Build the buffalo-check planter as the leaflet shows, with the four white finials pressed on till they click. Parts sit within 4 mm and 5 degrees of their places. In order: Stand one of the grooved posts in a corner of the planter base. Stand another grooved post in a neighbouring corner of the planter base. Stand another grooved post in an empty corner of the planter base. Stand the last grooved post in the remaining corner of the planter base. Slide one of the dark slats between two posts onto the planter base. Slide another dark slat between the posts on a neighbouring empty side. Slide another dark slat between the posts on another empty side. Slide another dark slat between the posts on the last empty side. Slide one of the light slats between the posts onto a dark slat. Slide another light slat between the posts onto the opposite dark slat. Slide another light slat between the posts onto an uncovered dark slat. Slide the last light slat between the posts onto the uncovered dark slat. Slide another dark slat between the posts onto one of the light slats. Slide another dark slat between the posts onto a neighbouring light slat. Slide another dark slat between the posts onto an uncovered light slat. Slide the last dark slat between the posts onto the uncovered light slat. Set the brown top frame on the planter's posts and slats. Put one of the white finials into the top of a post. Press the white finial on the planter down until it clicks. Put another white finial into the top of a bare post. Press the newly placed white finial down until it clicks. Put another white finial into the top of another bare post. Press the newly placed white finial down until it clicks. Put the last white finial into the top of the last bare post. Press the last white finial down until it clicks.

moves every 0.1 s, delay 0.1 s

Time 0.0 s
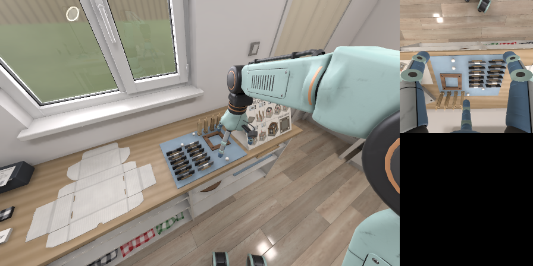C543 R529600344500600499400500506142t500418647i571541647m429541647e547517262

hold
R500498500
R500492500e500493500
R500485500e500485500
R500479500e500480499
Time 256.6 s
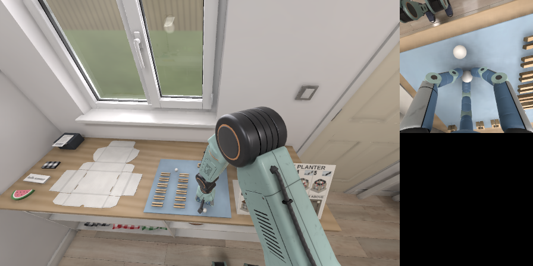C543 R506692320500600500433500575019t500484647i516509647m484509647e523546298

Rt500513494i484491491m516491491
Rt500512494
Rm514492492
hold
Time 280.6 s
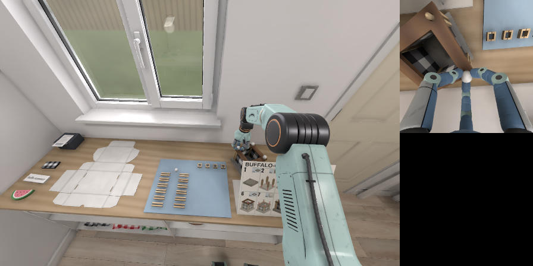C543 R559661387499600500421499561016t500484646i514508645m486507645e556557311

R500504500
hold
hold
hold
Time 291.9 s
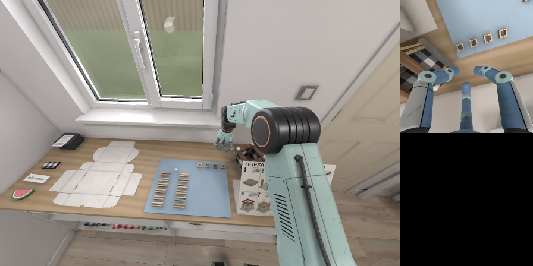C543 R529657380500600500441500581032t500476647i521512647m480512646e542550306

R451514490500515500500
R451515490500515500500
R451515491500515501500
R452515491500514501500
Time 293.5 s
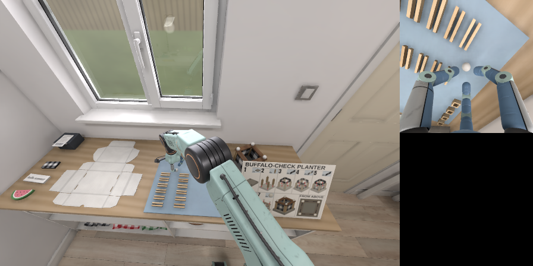C543 R460682366500600500505500600032t500476647i521512647m480512646e504575305

hold
hold
R500506500
R500512500
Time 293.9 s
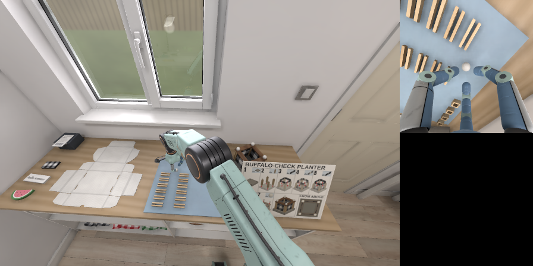C543 R460682366500600500505500600032t500476647i521512647m480512646e504575306

R501517501
R501519501
R500517500
R500514499
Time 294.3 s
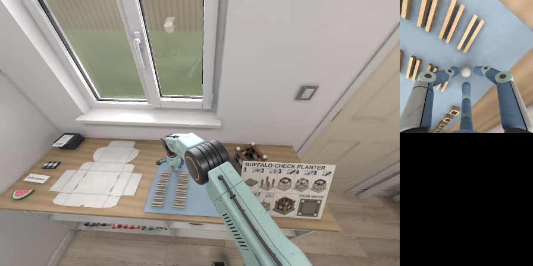C543 R460690367500600500505500600032t500476647i521512647m480512646e504581307

R500507500
hold
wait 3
Rt500505500i496497500m504498500
hold
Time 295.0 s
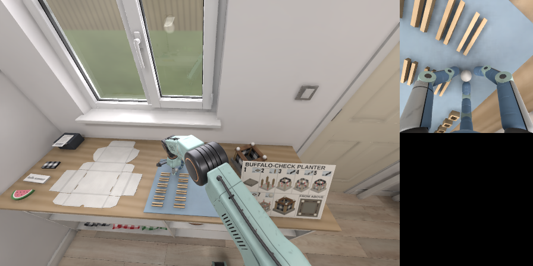C543 R460692367500600500505500600032t500476647i521512647m480512646e503582307

Rt500505500i495497500m504498500
Rt500505500i495497500m504498500
Rt500504500i496498500m504498500
Rt500502499i497498498m503498499
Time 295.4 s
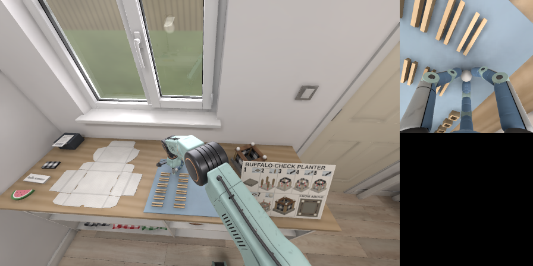C543 R460692367500600500505500600020t500482647i516509647m484509647e503582307

Rt500506497i491495495m508495496
Rt500511494i485492491m514492492
Rt500512494i485492491m515491491
hold
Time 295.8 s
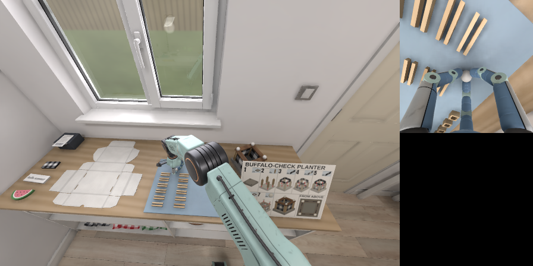C543 R460692367500600500505500600016t500484646i514508645m485509646e503582307

Ri486493493
hold
hold
R501491500
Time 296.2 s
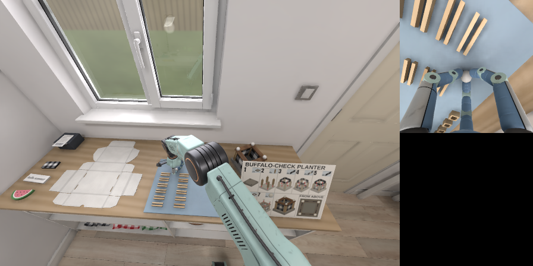C543 R460692367500600500505500600016t500484646i514507645m486508646e503582307

R505480500500501500500
R518472499500503500500
R531470498499506500500
R540470498499507500500
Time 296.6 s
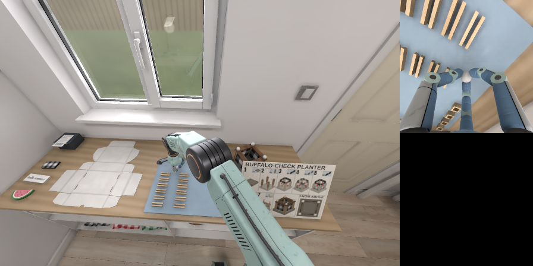C543 R466683366500600501508499600016t500484646i514507645m486508646e509570306

R545473497499508500500
R547477497500508499500
R548480497500508499500
R548481497499509500500
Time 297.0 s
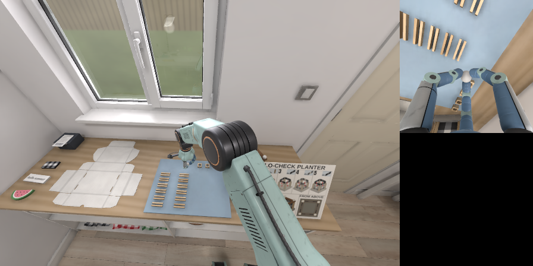C543 R485672365500600501520499598016t500484646i514507645m486508646e520555304

R549482497499509500500
R550484498500508499500
R549485497500508499500
R549486497499509499500
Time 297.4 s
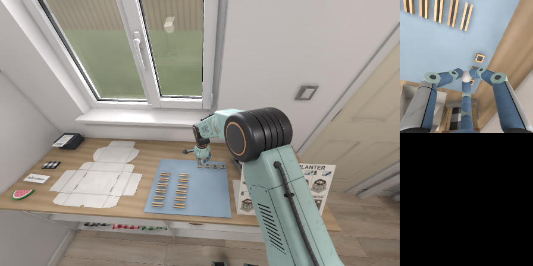C543 R506664364500600500532500595016t500484646i514507645m486508646e532545300

R550487497499509499500
R551488497500508499500
R550488497500508500500
R550490497499508500500
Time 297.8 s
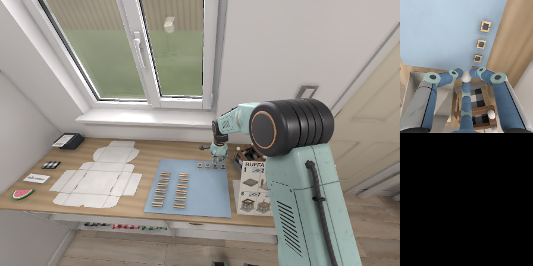C543 R528659363500600500544500590016t500484646i514507645m486508646e543539297

R552491497499509499500i487493493m514490491
R552492498500509499500
R552494497500508499500
R551497497500508499500
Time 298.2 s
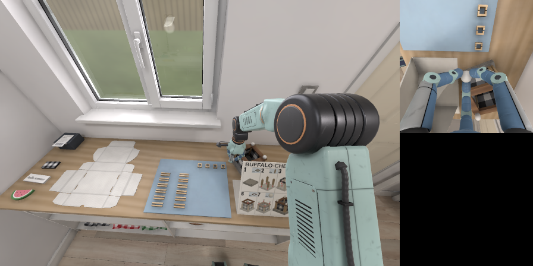C543 R550655361500600500556500583016t500484646i514507645m486508645e553536295

R548501497500507500500
R535506498500504500500
R522509499
R510507500
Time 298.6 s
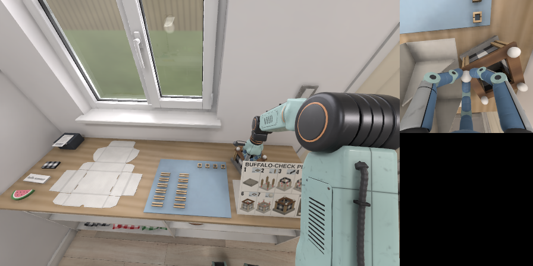C543 R568656360499600500562500578016t500484646i514507645m486508645e560537295

hold
R500501500500500499500
hold
hold
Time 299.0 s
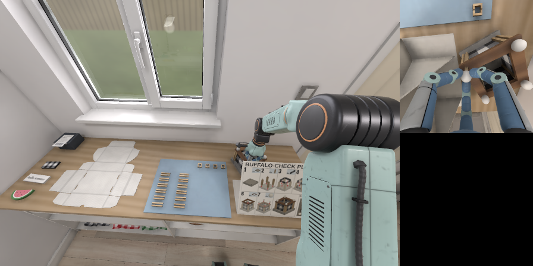C543 R570657360500600500562500579016t500484646i514507645m486508645e560537296

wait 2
R499500501
R498501501
R499502501
R500504500
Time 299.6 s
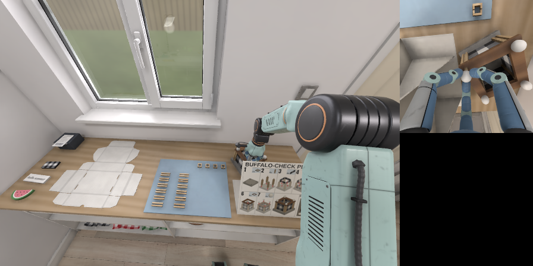C543 R569658361501600500562500578016t500484646i514507645m486508645e560537296

R500505500i487494493
R500506500
R500506500
R500505500
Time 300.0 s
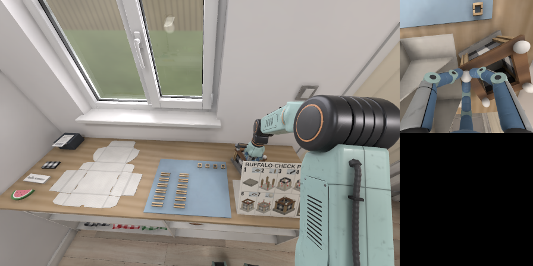C543 R569660361501600500562500579016t500484646i514507645m486508645e560539297

R500504500
R500504500
hold
hold
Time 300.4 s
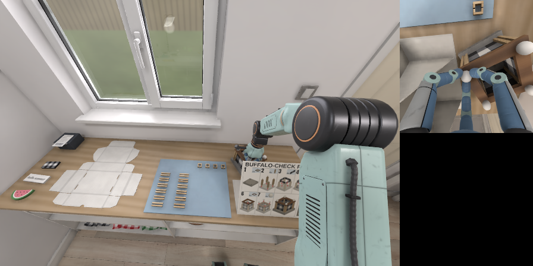C543 R569662361501600500562500579016t500484646i514507645m486508645e560539298

hold
Rt500506497i493497497m507495496
Rt500501500i499500500m501500500
Rt500498500i502501500m498501500
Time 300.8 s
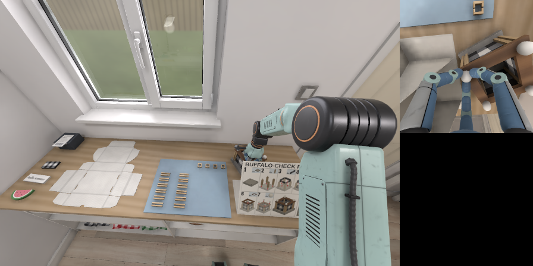C543 R569662361501600500562500579017t500484646i514508646m485508646e560539298

Rt500496500i503502500m497502500
hold
hold
Rt500499500i502501500
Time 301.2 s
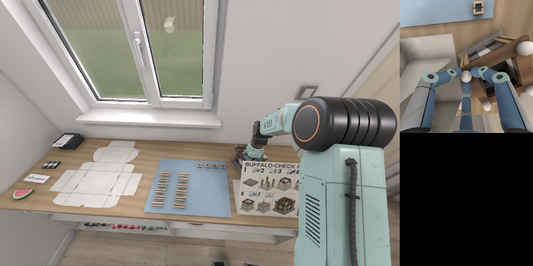C543 R569662361501600500562500579024t500480646i517509646m482510646e560539298

Rt500499500m499501500
R500499500t500498501i502501501m499501501
R500495500
R500494500i501501501
hold
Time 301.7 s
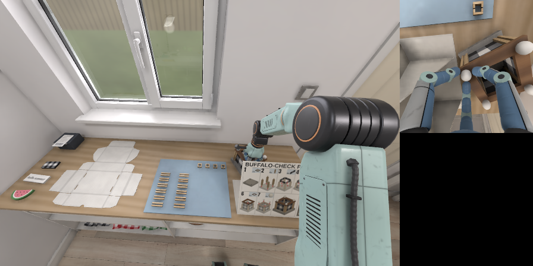C543 R569660361501600500562500579028t500478647i519511647m481511647e560539297

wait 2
Rt500506500i495497500m504497500
hold
Rt500506500i495497500m505497500
Rt500506500i495497500m505497500
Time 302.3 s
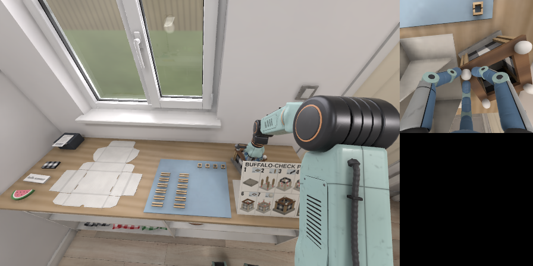C543 R569660361501600500562500579020t500483647i515509647m484509647e560539297

Rt500506500i495497500m505497500
Rt500508496i490494494m510494494
Rt500522486i472484478m528484479
Rt500533474i460477459m540477460
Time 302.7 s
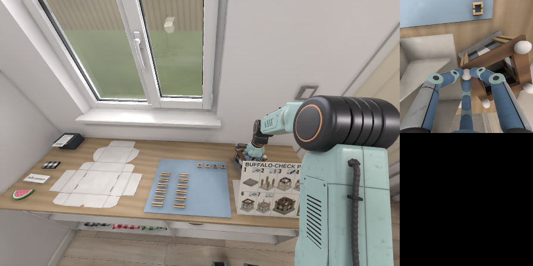C543 R569660361501600500562500579014t500486647i513507647m487508647e560538297

R500504500t500534473i461478459m539478460
R500510500t500527479i464479463m536479463
R500514500t500523484i467481468m534481468
R499519499t500514491i474485477m527486477
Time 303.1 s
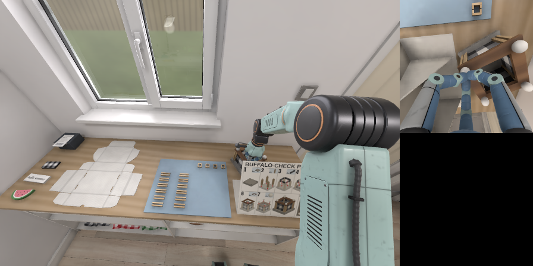C543 R569659362501600501562499579000t500497639i507503642m492503642e560538297

R498521498t500510494i477488483m523489483
R498524498t500491508i507504505m494505505
R498526498
Rm494504504
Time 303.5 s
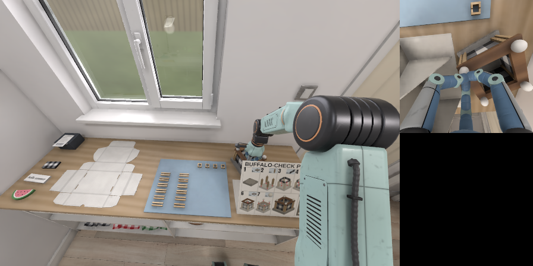C543 R569660362501600501562498579000t500500637i508507644m490507644e560539299

R500520499t500488511
R500515500t500488511m495500502
R500509501
R500504501t500488510
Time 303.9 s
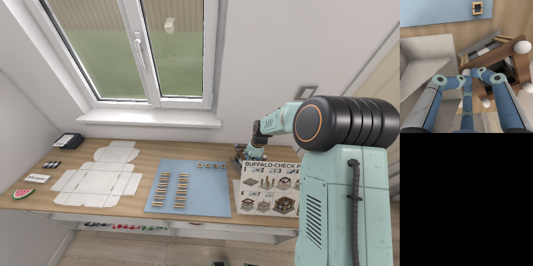C543 R569660361501600501562498578010t500504636i514509647m486510646e560538298

R501502501t500489510
Rt500492508
Rt500494505i492496497m506497498
Rt500509495i474485482m525486484
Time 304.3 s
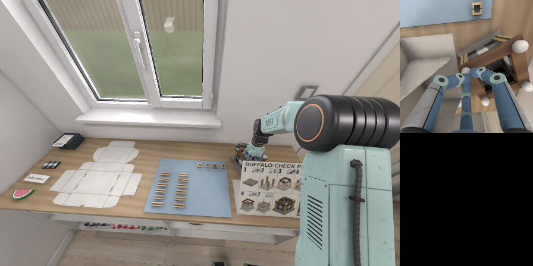C543 R569659361501600500562499579008t500502641i514508647m485509646e560538297

R500506500t500520484i461478463m538478466
Rt500522481i461477458m537479462
Rt500519485i464480465m533482469
R500500500500500500500t500515488i467483471m529485475
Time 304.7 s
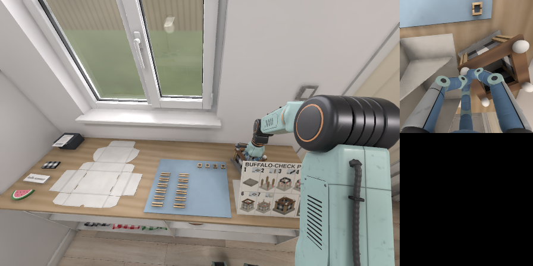C543 R569659361501600500562499579001t500505639i510503645m490504643e560538297

Rt500511492i471486477m526487480
Rt500508495i475488482m521489485
Rt500507496i477489484m520490487
Rt500504498i481491488m516492490
Rt500502499i483493490m513494492
Rt500495501i490496493m508497495
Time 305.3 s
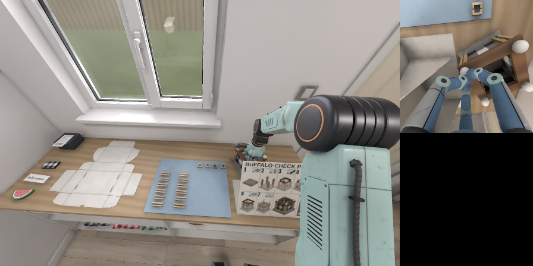C543 R569659361501600500562499579001t500504640i510504646m490504644e560538297

Rt500482505i501503499m498503500
Rt500474506i509508501m491507502
Rt500475506i509509502m490508503
Rt500478506m492506502
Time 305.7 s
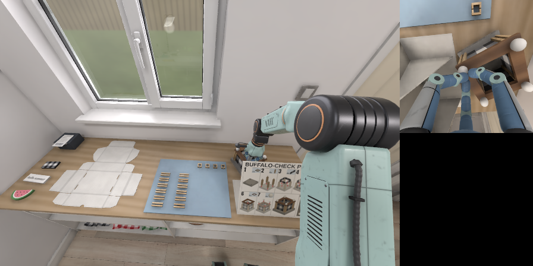C543 R569658361501600501562499579016t500490641i516509646m483509646e560538296

Rt500481506
Rt500492503m499501500
Rt500501500
Rt500504500m501499500
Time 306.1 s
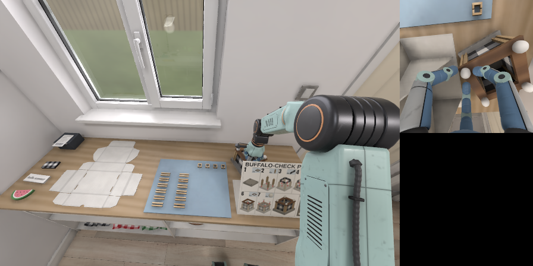C543 R569659361501600500562499579033t500474647i520511647m480512647e560538297

R500501500
R499503500t500502500
R499506500
R500507500
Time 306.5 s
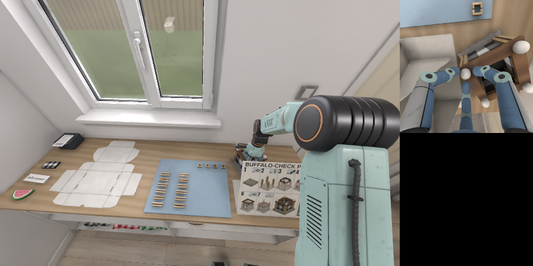C543 R569660361501600500562499578030t500477647i520511647m480511647e560539297

R500506500
R500503500
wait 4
Rt500505500i495497500m505498500
hold
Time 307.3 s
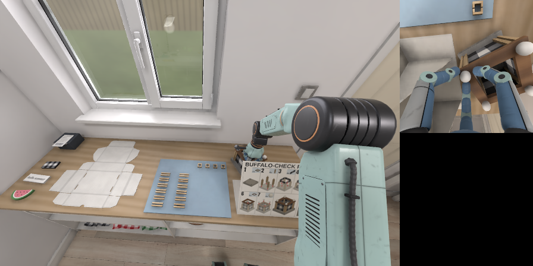C543 R569662361501600500562499579029t500477647i520511647m481511647e560539298

Rt500505500i495497500m505497500
Rt500505500i494497500m505497500
Rt500501500i495497500m500499500
Ri494497499
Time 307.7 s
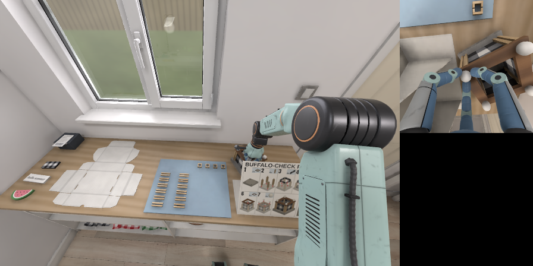C543 R569662361501600500562499579019t500482647i514508648m485509648e560539298

Rt500505498i495497497m506496497
Rt500509496i493496495m511494494
hold
R500499500i493496496m510494495
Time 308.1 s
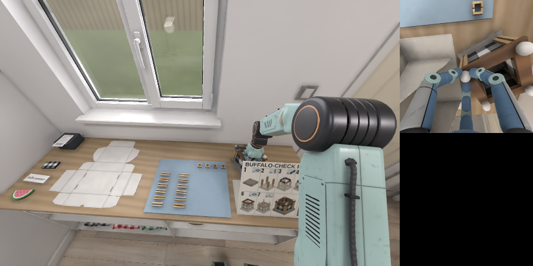C543 R569662361501600500562499579017t500483647i512507647m485509647e560539298

R500498500
R500497500m509493496
R500497500
hold
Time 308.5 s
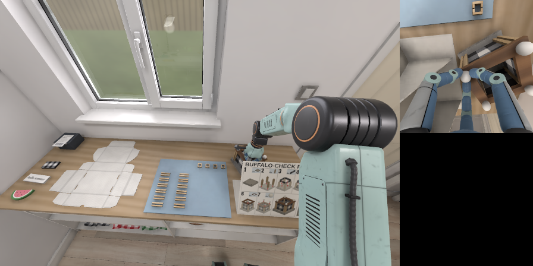C543 R569661361501600500562499579017t500483647i513508647m485509647e560539297

hold
Rt500508496i491495495m511492494
Rt500509496i490494495m512491494
Rt500510496i489494494m513491493
hold
Rm512491493
hold
R500500500
R500501500
R500502500t500508496i491495495m510492494
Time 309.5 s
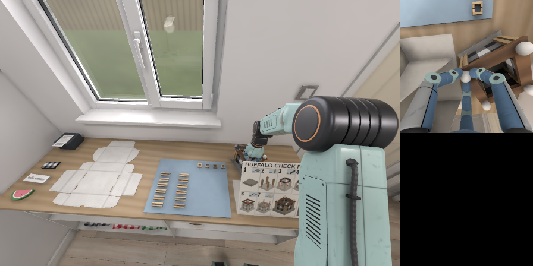C543 R569661361501600500562499579016t500484647i512507647m485509647e560539298

R500502500t500507497i493496497m508493496
hold
hold
Rt500506497i494496497m507494496
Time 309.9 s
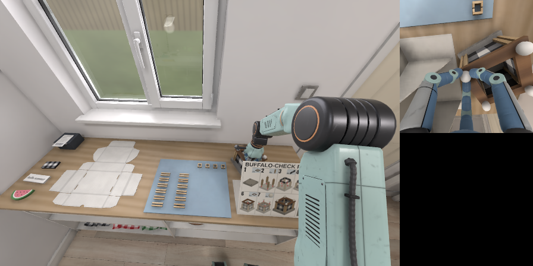C543 R569662361501600500562499579017t500483647i512507647m485509647e560540298

Rt500502499i498499499m503498499
Rt500499500i501500500m499500500
Rt500497500i503502500m498502500
Rt500495500i504503500m496503500
Rt500486499i513508499m488507499
Rt500489499m490505499
Rt500493500i509505500
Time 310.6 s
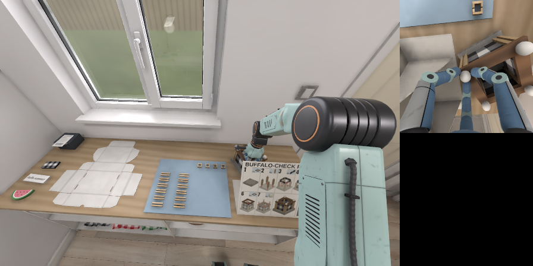C543 R569662361501600500562499579035t500473647i520512647m478514647e560539298

Rm498501500
hold
R500499500
R500491500
R500481500
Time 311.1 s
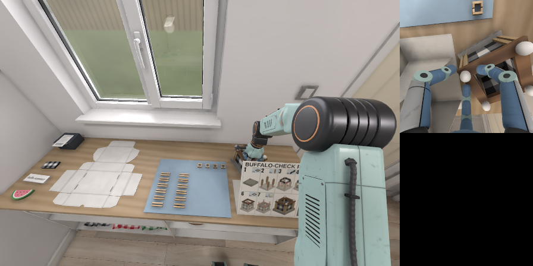C543 R569661361501600500562499579045t500469647i526516647m473515647e560539297

R499477501
R496478504
R487480513
R477482522
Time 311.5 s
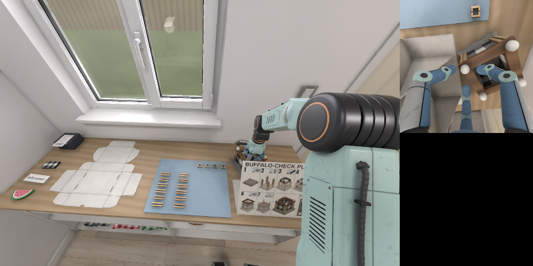C543 R568652362501600500562499578045t500469647i526516647m473515647e558536294

R467484526499500500500
R459485525
R453486518
R450487509
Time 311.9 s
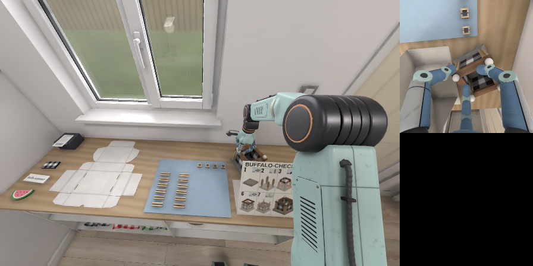C543 R552645373501600499562500579045t500469647i526516647m473515647e551539298

R450489497
R451491486
R456493475
R461496469
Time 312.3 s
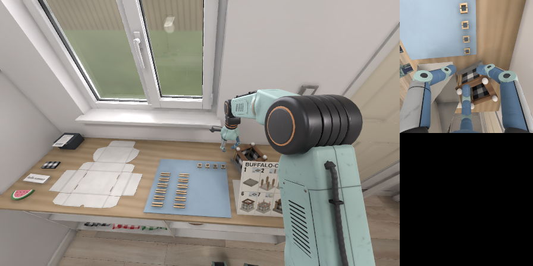C543 R531641370501600500562500579045t500469647i526516647m473515647e543535294

R472499471500500501500
R482502477
R491502488
hold
